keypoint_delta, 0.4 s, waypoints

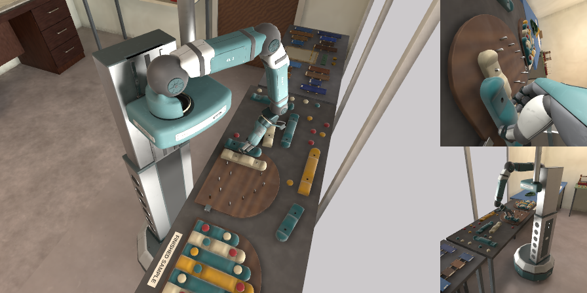R 130 939 851, -50 84 21, -39 -1 -92, 39, tips 15 20 124, 22 75 125, 4 73 125. Base. Camera 997, 2 74 67, 100 -2 0

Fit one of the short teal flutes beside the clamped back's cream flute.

R499508500496500487508500513t503518496i498487498m500494498
